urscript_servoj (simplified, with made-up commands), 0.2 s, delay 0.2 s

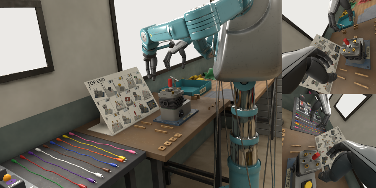R joints 37 6 -64 123 11 -100 45, 334 61 278, 4 3 -100, 87 50 5, 59, tips 15 10 124, 24 84 125, 7 84 125. L joints 46 74 -57 117 87 -50 -19, 390 270 272, 0 0 -100, -57 82 0, 29, tips 16 -25 124, 24 -69 125, 6 -68 125. Torso joints 509. Base. Camera -13 1304 498, 40 -88 -26, -92 -39 -10
right: servoj([0.6468, 0.1100, -1.1239, 2.1466, 0.1863, -1.7405, 0.7808])
right: rq_move(98)
right: set_thumb([0.015, 0.010, 0.124])
right: set_index([0.024, 0.084, 0.125])
right: set_middle([0.007, 0.084, 0.125])
left: servoj([0.8063, 1.2910, -0.9941, 2.0473, 1.5124, -0.8741, -0.3397])
left: rq_move(179)
left: set_thumb([0.016, -0.025, 0.124])
left: set_index([0.024, -0.069, 0.125])
left: set_middle([0.006, -0.068, 0.125])
set_torso([0.509])
set_base([0.000, 0.000, 0.0000])

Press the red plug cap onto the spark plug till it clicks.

right: servoj([0.7418, 0.2212, -1.1589, 2.2957, 0.3049, -1.8065, 0.8960])
right: rq_move(95)
right: set_thumb([0.015, 0.009, 0.124])
left: servoj([0.8062, 1.2921, -0.9940, 2.0481, 1.5122, -0.8741, -0.3395])
left: set_thumb([0.015, -0.024, 0.124])
left: set_middle([0.006, -0.069, 0.125])
